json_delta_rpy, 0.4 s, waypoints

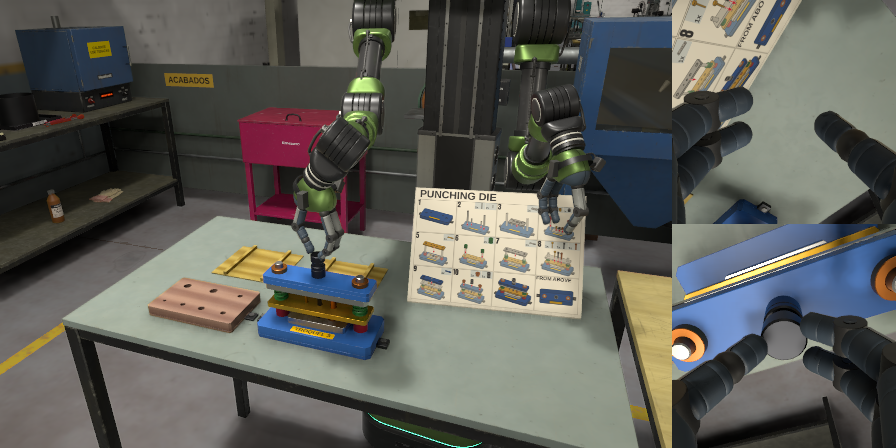R 709 -96 1088, 0 1 -100, 16 99 1, 20, tips 0 -19 146, 12 18 147, -12 19 147. L 464 341 1121, 0 0 -100, 77 64 0, 37, tips 0 27 146, 12 -27 147, -12 -27 147. Base. Camera 1512 340 1540, -82 -40 -40, -43 90 -2

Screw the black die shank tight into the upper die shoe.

{"right": {"position": {"x": -0.7, "y": -0.5, "z": 2.6}, "rotation": {"roll": -0.1, "pitch": 0.0, "yaw": 47.3}, "thumb": {"thumb_x": 0.0, "thumb_y": 0.0, "thumb_z": -0.4}, "index": {"index_x": 0.0, "index_y": -0.1, "index_z": -0.2}, "middle": {"middle_x": 0.0, "middle_y": 0.0, "middle_z": -0.5}}, "left": {"position": {"x": -0.8, "y": 0.2, "z": 0.9}, "rotation": {"roll": 0.0, "pitch": -0.1, "yaw": -0.5}, "thumb": {"thumb_x": 0.0, "thumb_y": 0.7, "thumb_z": -0.1}, "index": {"index_x": 0.0, "index_y": -0.2, "index_z": 0.2}, "middle": {"middle_x": 0.0, "middle_y": -0.5, "middle_z": 0.2}}, "base": {"forward": 0.1, "left": 0.4, "turn_left": 0.0}}
